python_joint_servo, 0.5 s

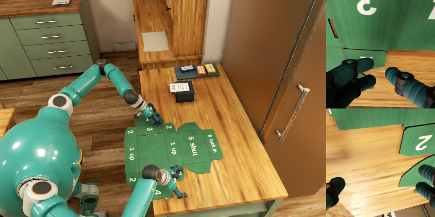R joints 95 71 -57 110 66 -69 -24, 619 -172 904, 55 19 -81, -4 98 20, 87, tips 0 -52 145, 12 53 146, -12 51 147. L joints 103 79 -69 123 62 -77 -16, 570 224 904, 57 3 -82, -3 100 2, 12, tips 0 14 146, 12 -16 147, -12 -13 147. Torso joints 375. Base. Camera 490 -683 1898, 8 70 -71, 99 -14 -3
right.servo_j([1.651, 1.241, -0.994, 1.927, 1.151, -1.202, -0.416])
right.gripper.move(0.087)
right.move_thumb(0.000, -0.052, 0.145)
right.move_index(0.012, 0.053, 0.146)
right.move_middle(-0.012, 0.051, 0.147)
left.servo_j([1.801, 1.384, -1.207, 2.145, 1.082, -1.340, -0.276])
left.gripper.move(0.012)
left.move_thumb(0.000, 0.014, 0.146)
left.move_index(0.012, -0.016, 0.147)
left.move_middle(-0.012, -0.013, 0.147)
torso.move(0.375)
base.move(0.000, 0.000, 0.000)

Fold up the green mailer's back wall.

right.servo_j([1.475, 1.242, -0.802, 1.637, 1.751, -0.936, -0.867])
right.gripper.move(0.090)
right.move_thumb(0.000, -0.054, 0.145)
right.move_index(0.012, 0.054, 0.147)
right.move_middle(-0.012, 0.053, 0.146)
left.servo_j([1.824, 1.328, -1.135, 2.247, 1.370, -1.275, -0.182])
left.gripper.move(0.011)
left.move_thumb(0.000, 0.014, 0.145)
left.move_index(0.012, -0.014, 0.147)
